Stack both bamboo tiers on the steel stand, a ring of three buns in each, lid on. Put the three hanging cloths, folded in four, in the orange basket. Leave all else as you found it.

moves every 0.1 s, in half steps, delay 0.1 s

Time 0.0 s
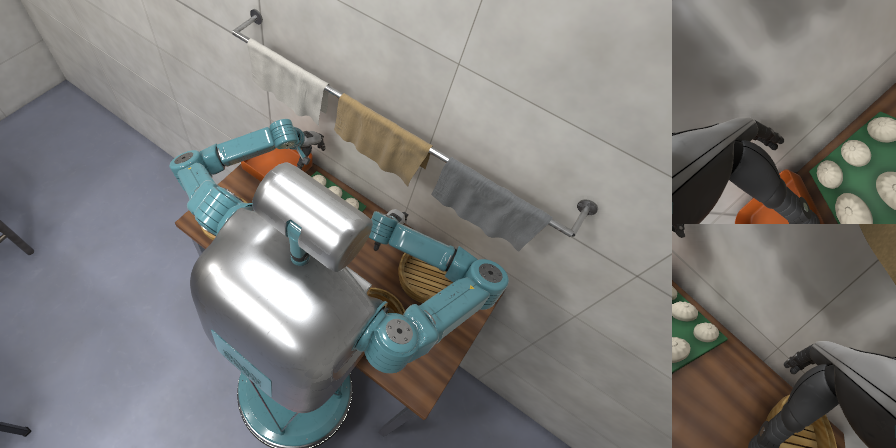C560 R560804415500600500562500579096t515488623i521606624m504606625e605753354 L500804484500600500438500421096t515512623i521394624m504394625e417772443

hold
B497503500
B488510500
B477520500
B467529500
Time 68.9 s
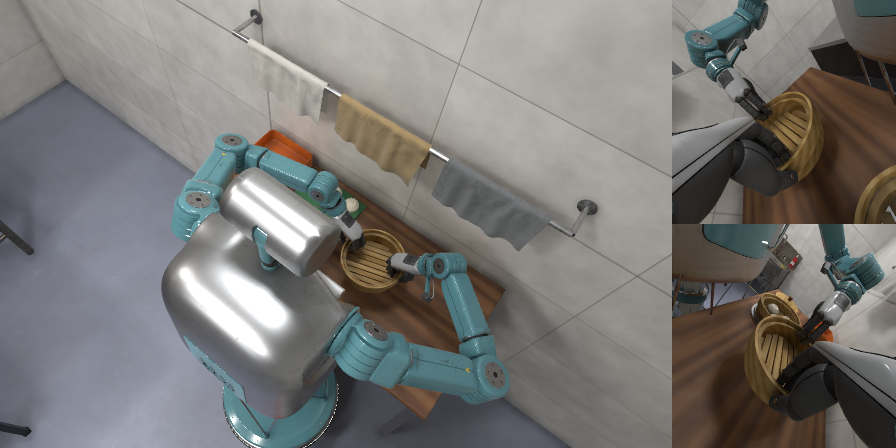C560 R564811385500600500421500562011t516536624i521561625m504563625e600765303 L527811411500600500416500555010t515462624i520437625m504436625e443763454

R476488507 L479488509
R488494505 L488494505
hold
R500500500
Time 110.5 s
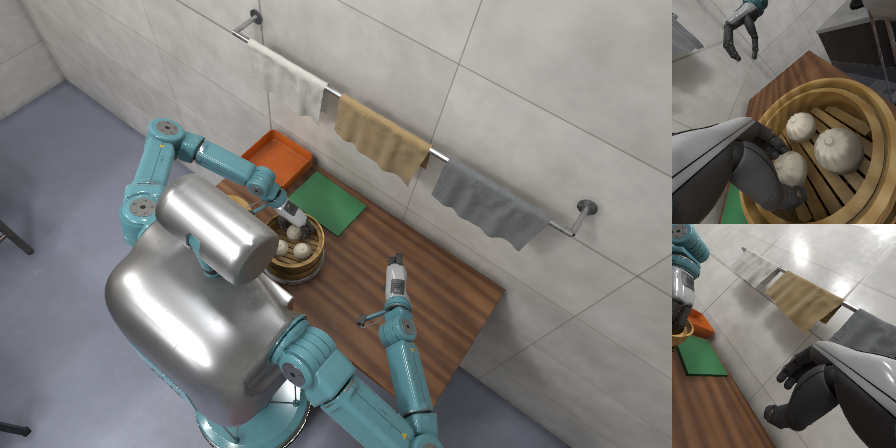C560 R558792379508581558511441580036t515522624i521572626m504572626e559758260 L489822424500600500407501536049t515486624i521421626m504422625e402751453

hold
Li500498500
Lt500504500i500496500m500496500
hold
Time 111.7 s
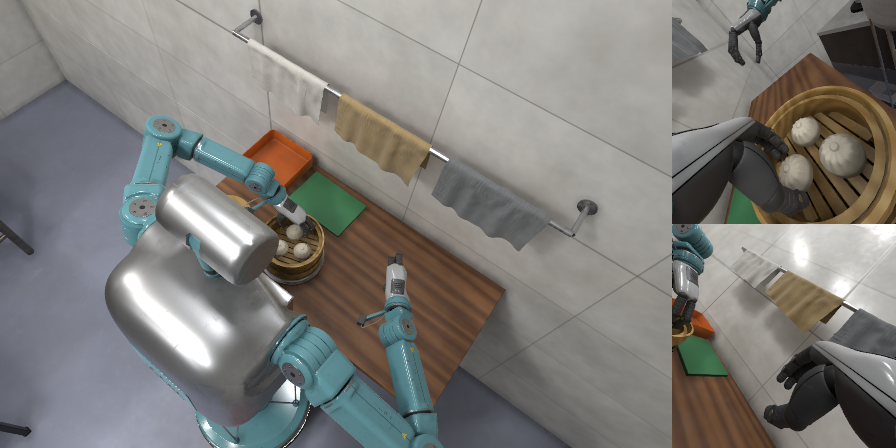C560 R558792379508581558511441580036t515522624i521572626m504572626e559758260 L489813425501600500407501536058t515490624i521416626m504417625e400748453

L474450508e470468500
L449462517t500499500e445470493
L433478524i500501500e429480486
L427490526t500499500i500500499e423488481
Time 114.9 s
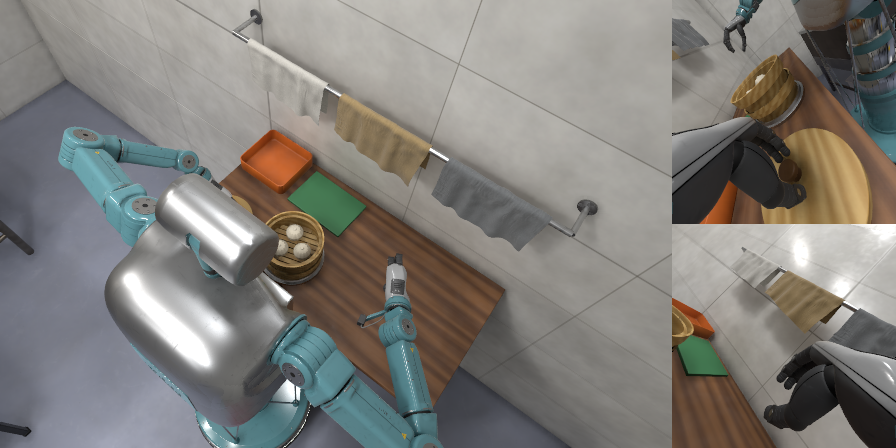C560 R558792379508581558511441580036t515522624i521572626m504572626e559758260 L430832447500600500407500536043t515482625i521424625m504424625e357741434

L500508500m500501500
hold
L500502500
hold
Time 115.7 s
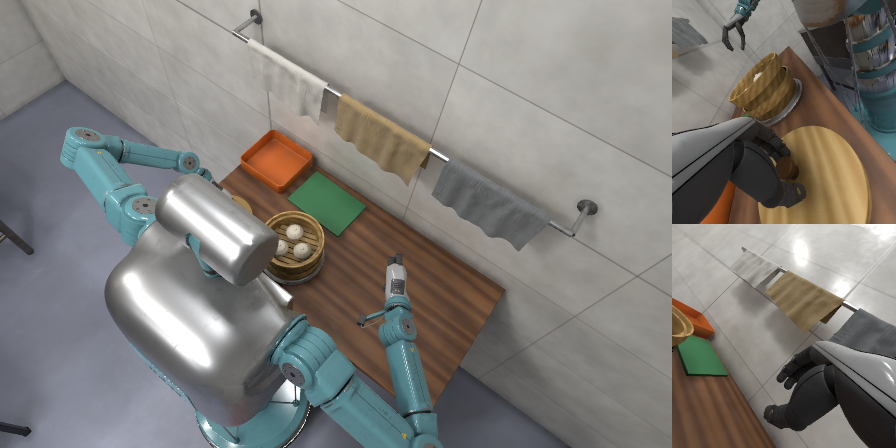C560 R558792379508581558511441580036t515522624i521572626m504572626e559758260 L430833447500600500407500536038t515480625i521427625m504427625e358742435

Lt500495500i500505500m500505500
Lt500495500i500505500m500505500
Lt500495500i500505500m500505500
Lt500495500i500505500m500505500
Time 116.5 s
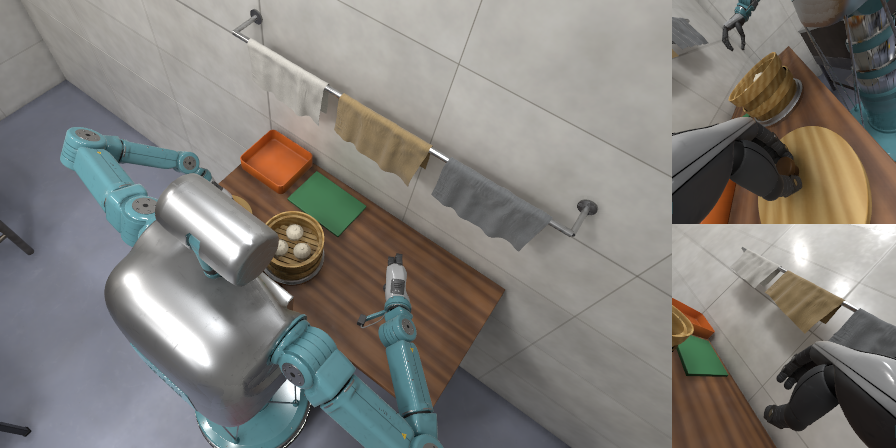C560 R558792379508581558511441580036t515522624i521572626m504572626e559758260 L430833447500600500407500536019t516471625i521437626m504437626e358742435

Lt500494498i500504498
Lt500488497i500506498m500502499
Lt501485496i499509498m500503498
hold
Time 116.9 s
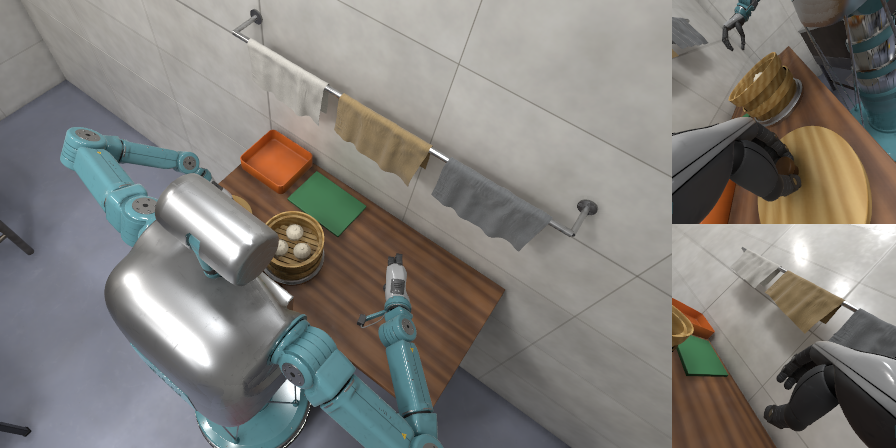C560 R558792379508581558511441580036t515522624i521572626m504572626e559758260 L430833447500600500407500536016t515469624i521437625m504438625e358742435

Lm500505498
Li500509497
hold
hold
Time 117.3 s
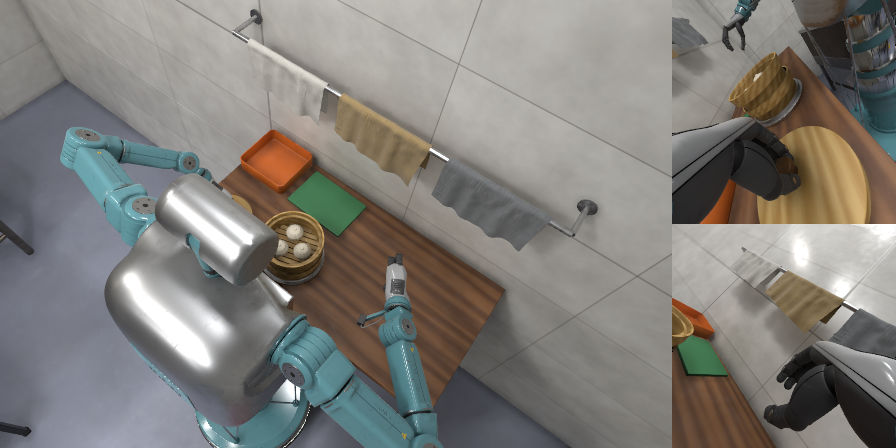C560 R558792379508581558511441580036t515522624i521572626m504572626e559758260 L430833447500600500407501536015t515468624i522438625m504438625e358742435

L500486500
L500472500
L500458500
L500448500
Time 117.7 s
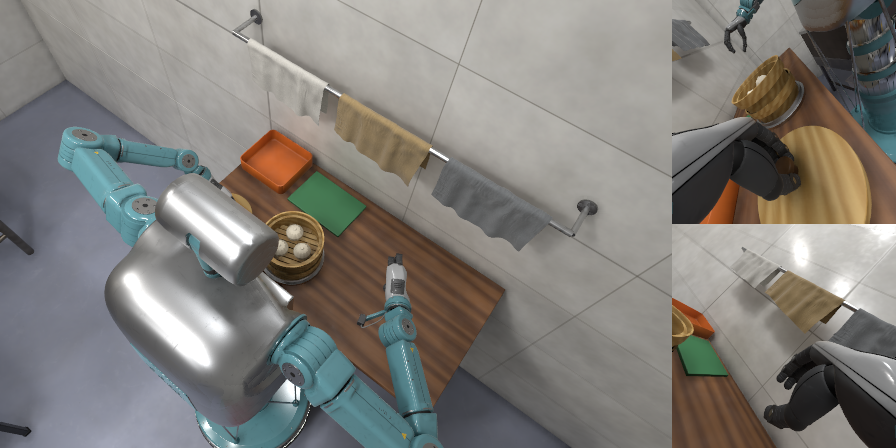C560 R558792379508581558511441580036t515522624i521572626m504572626e559758260 L430826447500600500407500536015t515468624i522438625m504438625e356740433

L502440500
L502438498
L506436500
L508438500
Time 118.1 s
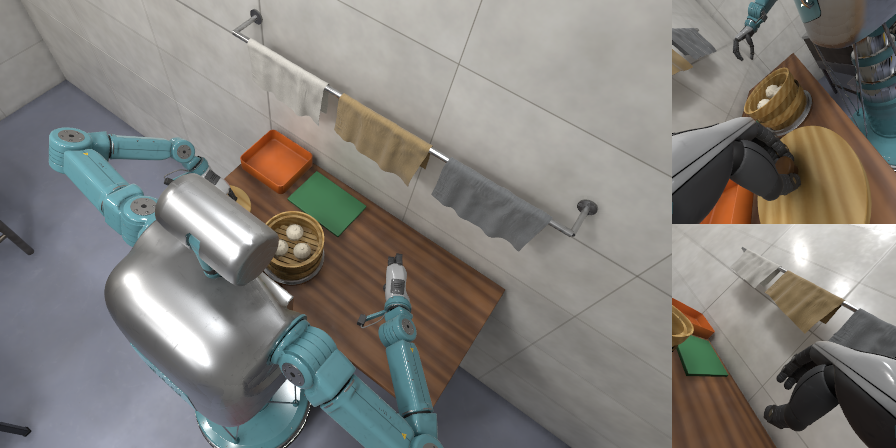C560 R558792379508581558511441580036t515522624i521572626m504572626e559758260 L431815447500600500407500536015t515468624i522438625m504438625e352737430

L510442497
L512446495
L514456495
L519466491
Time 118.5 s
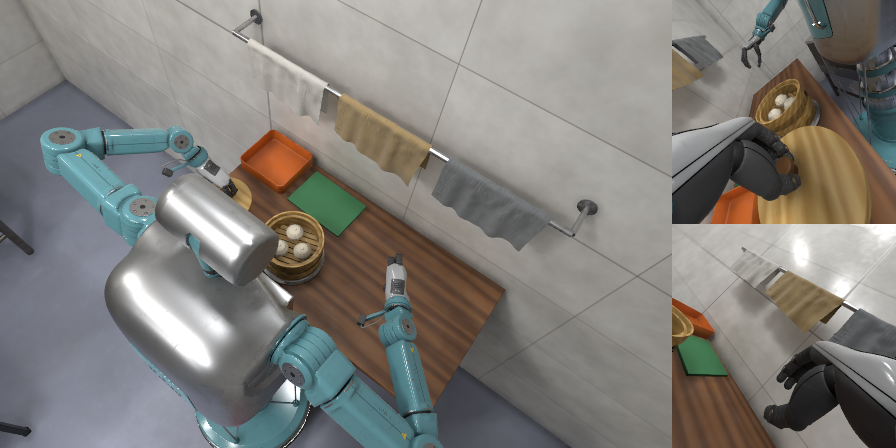C560 R558792379508581558511441580036t515522624i521572626m504572626e559758260 L433803446500600500407500536015t515468624i522438625m504438625e350735428

L529472484
L539476476
L546478471
L552482467
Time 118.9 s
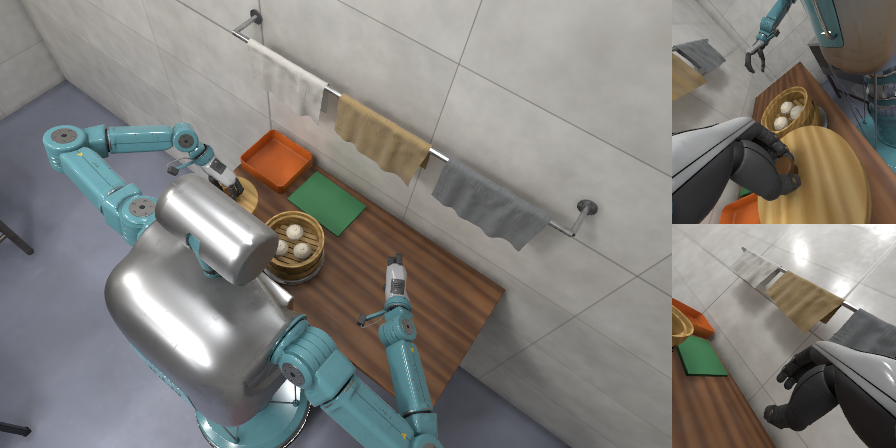C560 R558792379508581558511442580036t515522624i521572626m504572626e559758260 L442798441500600500407500536015t515468624i522438625m504438625e353736431

L554486467
L554492467e536502536
L550496467
L548496471
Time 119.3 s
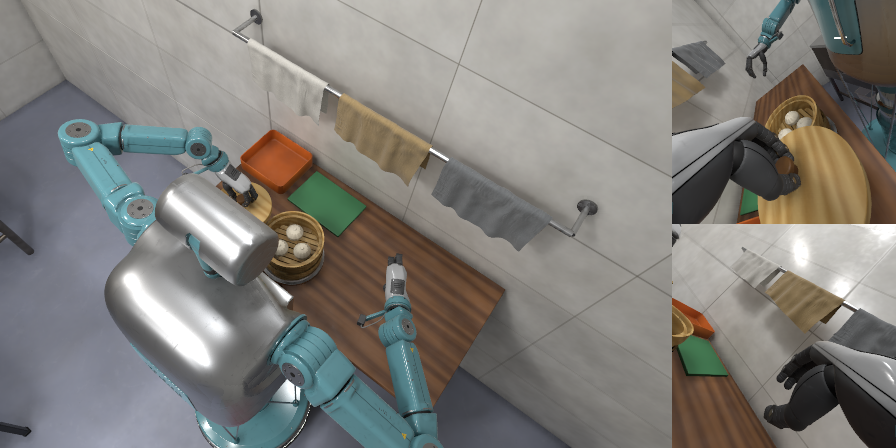C560 R558792379508581558511442580036t515522624i521572626m504572626e559758260 L453796434500600500407500536015t515468624i522438625m504438625e360736438

L548500471
L548500471
L550500471
L550498471
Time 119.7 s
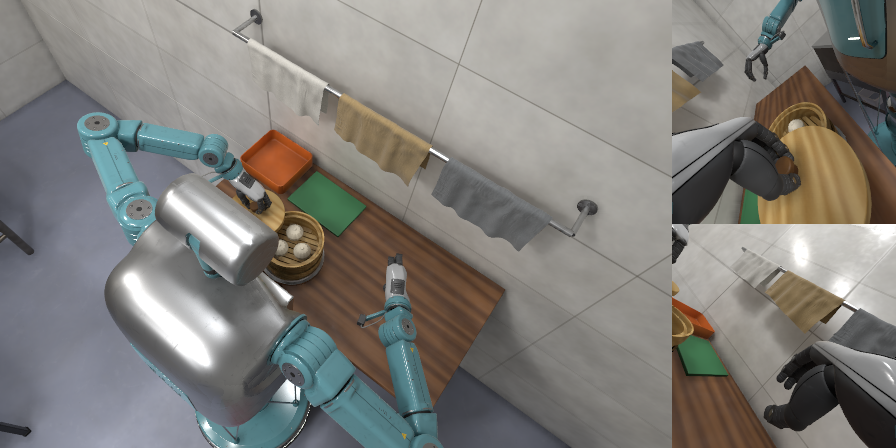C560 R558792379508581558511442580036t515522624i521572626m504572626e559758260 L464796428500600500407500536015t515468624i522438625m504438625e370738445

L550498471
L548500471
L548500473
L548500473
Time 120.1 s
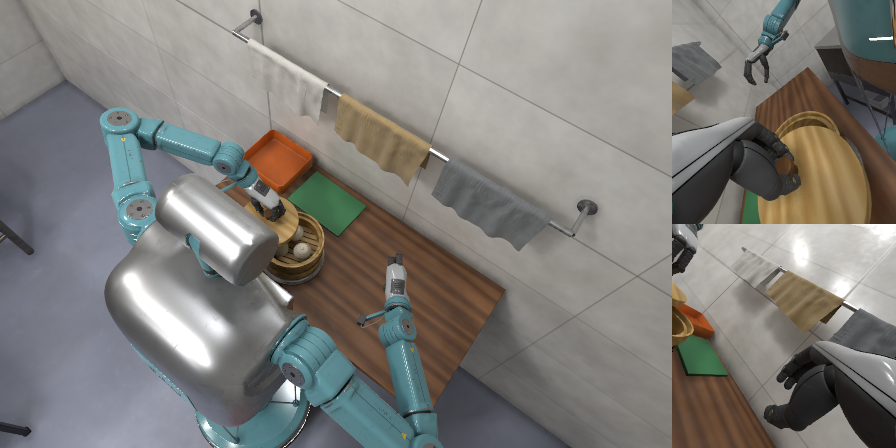C560 R558792379508581558511442580036t515522624i521572626m504572626e559758260 L474796422500600500407500536015t515468624i522438625m504438625e382739450

L548498473e561500518
L548500473e561498516
L543504475
L537510478
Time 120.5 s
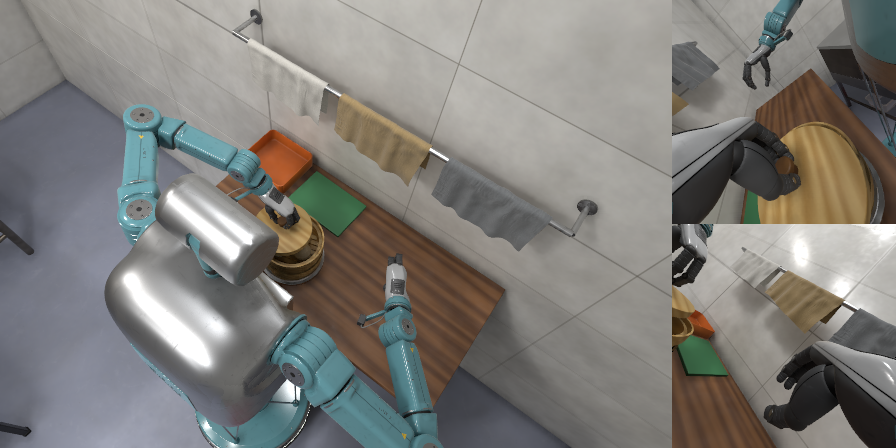C560 R558792379508581558511442580036t515522624i521572626m504572626e559758260 L483797417500600500407500536015t515468624i522438625m504438625e395740454

L529512484
L521510489
L510506493
hold
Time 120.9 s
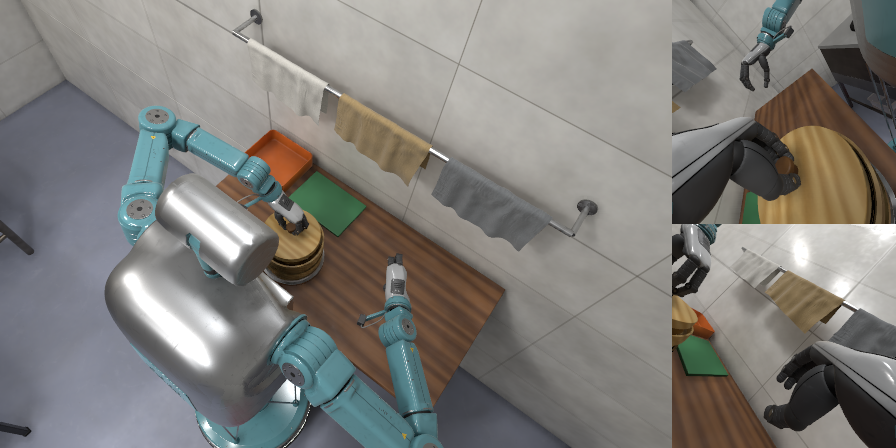C560 R558792379508581558511442580036t515522624i521572626m504572626e559758260 L488799414500600500407500536015t515468624i522438625m504438625e401742454

hold
hold
L500500500
L500504500
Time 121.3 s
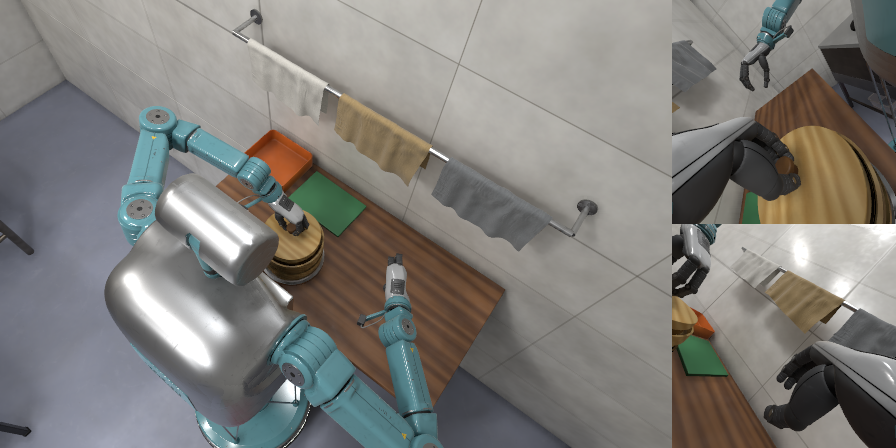C560 R558792379508581558511442580036t515522624i521572626m504572626e559758260 L488799414500600500407501536015t515468624i522438625m504438625e401742454

L500506500
L500508500
L500510500
L500512500
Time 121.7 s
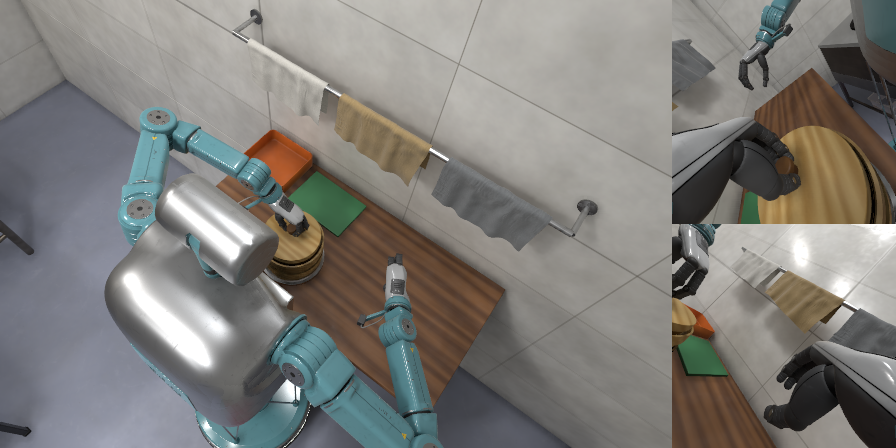C560 R558792379508581558511442580036t515522624i521572626m504572626e559758260 L488801414500600500407501536015t515468624i522438625m504438625e401743454

L500510500
L500510500t502488497m501506498
L500510500
L500510500
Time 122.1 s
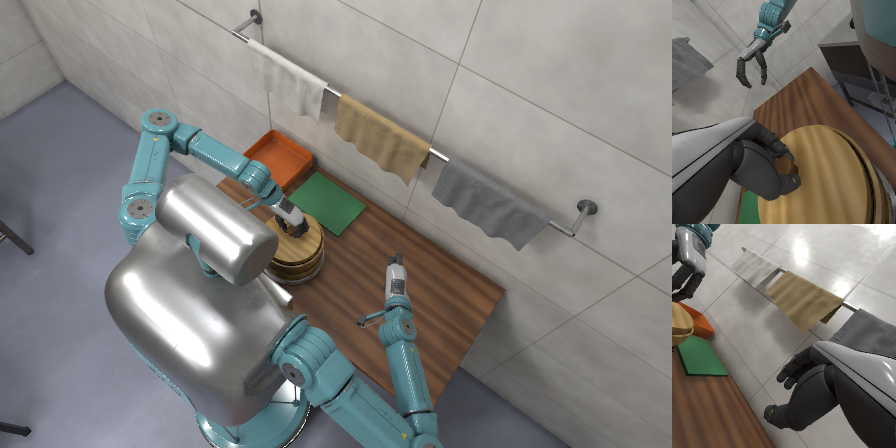C560 R558792379508581558511441580036t515522624i521572626m504572626e559758260 L488803414500600500407501536015t516469624i522438625m505438625e401744454

L500510498
L500510498
L500508500
L500500500
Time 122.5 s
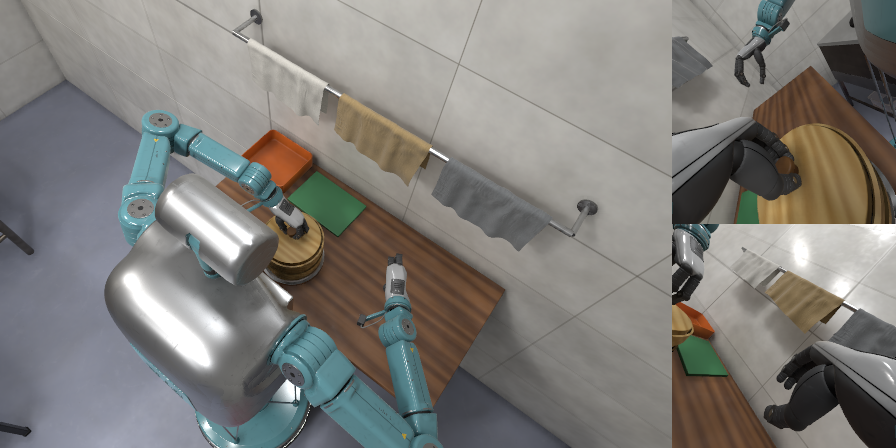C560 R558792379508581558511441580036t515522624i521572626m504572626e559758260 L488804414501600500407501536015t516469624i522438625m505438625e401745454

hold
hold
hold
hold
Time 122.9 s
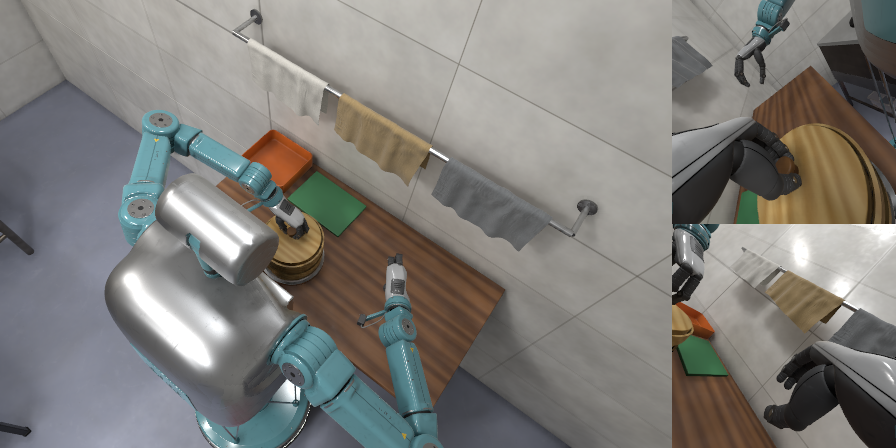C560 R558792379508581558511441580036t515522624i521572626m504572626e559758260 L488804414501600500407501536015t516469624i522438625m505438625e401745454

hold
Lt500493498i499504499m500503499
Lt500499500i500501500m500501500
Lt500501500i500499500m500499500
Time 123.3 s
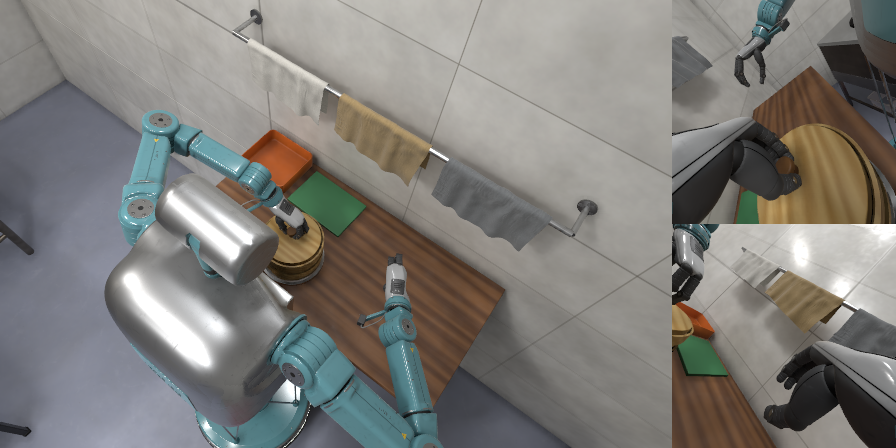C560 R558792379508581558511441580036t515522624i521572626m504572626e559758260 L488804414501600500407501536017t516470625i522438625m505438625e401745454

Lt500501500i500498500m500498500
Lt500502500i500498500m500497500
Lt500502500i500497500m500497500
Lt500503500m500497500
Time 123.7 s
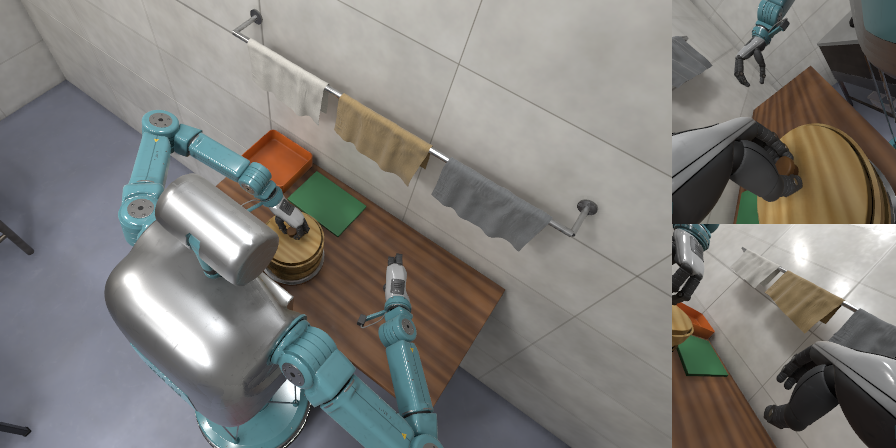C560 R558792379508581558511441580036t515522624i521572626m504572626e559758260 L488804414500600500407501536021t516472625i522435625m505436625e401745454

Lt500502500
hold
hold
Lt500504500i500496500m500495500
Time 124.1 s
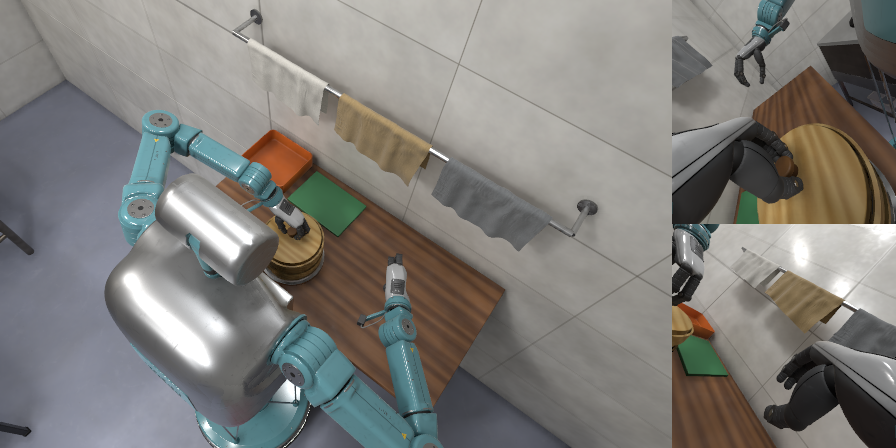C560 R558792379508581558511441580036t515522624i521572626m504572626e559758260 L488804414500600500407501536025t516474625i522434625m505434625e401745454

Li500495500
Lt499504500
Li499498500m500498500
Li499499500
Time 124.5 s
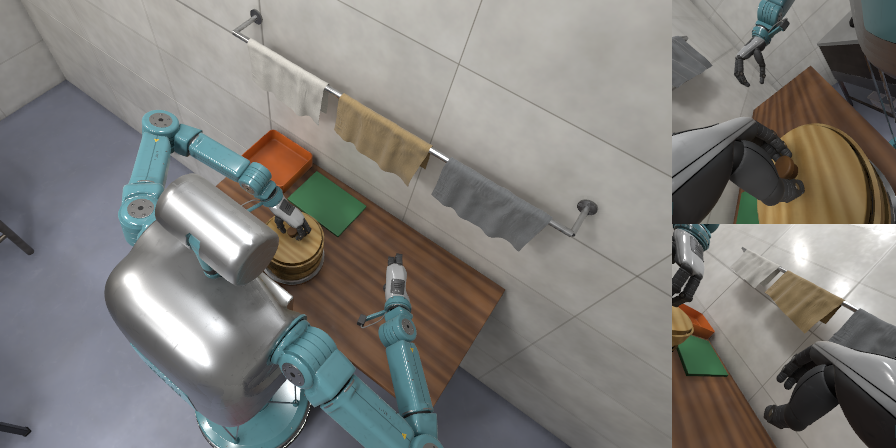C560 R558792379508581558511441580036t515522624i521572626m504572626e559758260 L488804414500600500407501536034t516478625i522429625m505429625e401745454

hold
Lt500504500i500496500m500496500
Li500496500
hold
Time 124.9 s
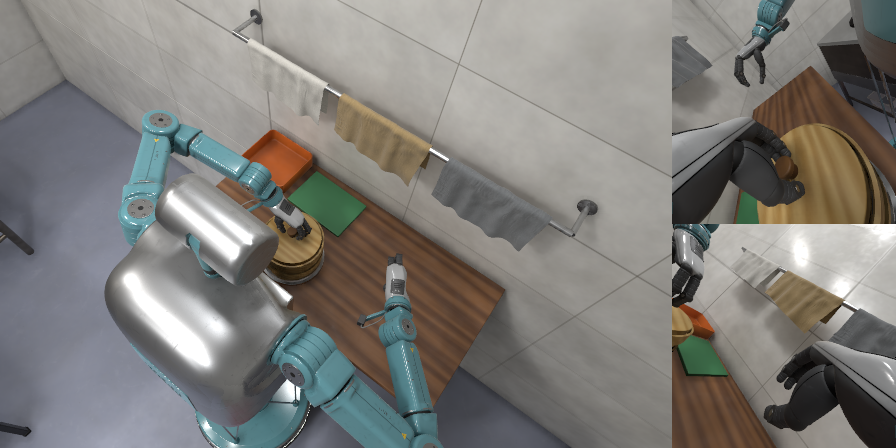C560 R558792379508581558511441580036t515522624i521572626m504572626e559758260 L488804414500600500407501536040t515481625i521426625m505426625e401745454

hold
hold
hold
hold
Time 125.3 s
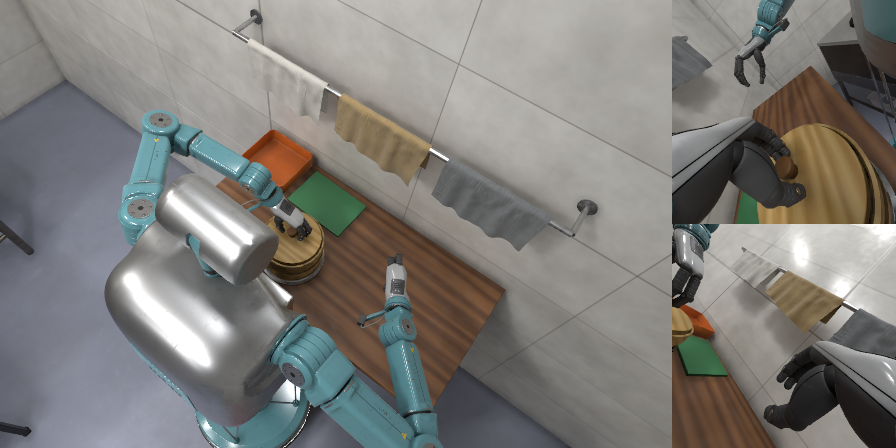C560 R558792379508581558511441580036t515522624i521572626m504572626e559758260 L488804414500600500407501536042t515482625i521425625m505425625e401745454

hold
L498480500t500501500i500499500m500499500
L498458502
R500500500502502498500 L500440504500496498500
